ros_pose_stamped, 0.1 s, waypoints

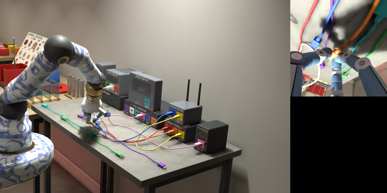R 419 47 34, 15 45 -88, -97 22 -5, 4, tips 0 -21 144, 0 0 145, -8 0 148. Base. Camera -425 -1419 653, 59 75 -28, 80 -60 6
pose: {position: {x: 0.4195, y: 0.0465, z: 0.0338}, orientation: {x: -0.610, y: 0.754, z: 0.133, w: 0.205}}
gripper: {position: 0.0035}
thumb: {thumb_x: 0.0000, thumb_y: -0.0206, thumb_z: 0.1444}
index: {index_x: -0.0002, index_y: 0.0004, index_z: 0.1446}
middle: {middle_x: -0.0082, middle_y: 0.0000, middle_z: 0.1481}
base: {forward: 0.0000, left: 0.0000, turn_left: 0.000}

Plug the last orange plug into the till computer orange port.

pose: {position: {x: 0.4286, y: 0.0410, z: 0.0458}, orientation: {x: -0.583, y: 0.775, z: 0.127, w: 0.209}}
gripper: {position: 0.0428}
thumb: {thumb_x: 0.0000, thumb_y: 0.0063, thumb_z: 0.1294}
index: {index_x: -0.0320, index_y: -0.0187, index_z: 0.1106}
middle: {middle_x: 0.0330, middle_y: -0.0191, middle_z: 0.1080}
base: {forward: 0.0000, left: -0.0001, turn_left: 0.000}
